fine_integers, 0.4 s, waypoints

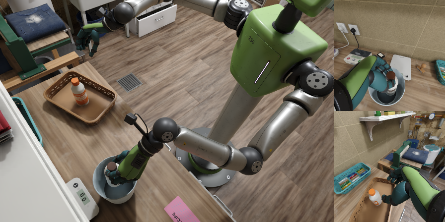R 711 -341 264, 53 33 -78, 52 -86 0, 49, tips 15 15 125, 21 78 126, 4 79 126, -12 79 122, -27 81 110. L 774 153 216, 46 -42 -79, -67 -74 0, 22, tips 15 -27 124, 21 -64 126, 4 -64 126, -12 -58 122, -28 -59 109. Camera 785 410 913, -32 -45 -83, -89 45 10
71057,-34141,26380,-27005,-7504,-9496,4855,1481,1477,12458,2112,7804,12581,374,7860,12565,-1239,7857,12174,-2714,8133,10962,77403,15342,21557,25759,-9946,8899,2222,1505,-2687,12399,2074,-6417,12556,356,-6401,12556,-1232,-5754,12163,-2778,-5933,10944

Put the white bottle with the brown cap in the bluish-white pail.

71028,-34140,26397,-26948,-7477,-9599,4893,1488,1486,12459,2108,7810,12578,377,7866,12561,-1236,7790,12175,-2704,8130,10963,77351,15346,16533,25761,-9943,8907,811,1684,-4482,11890,2023,-5321,12231,403,-5630,12263,-1235,-5839,12166,-2776,-5928,10946
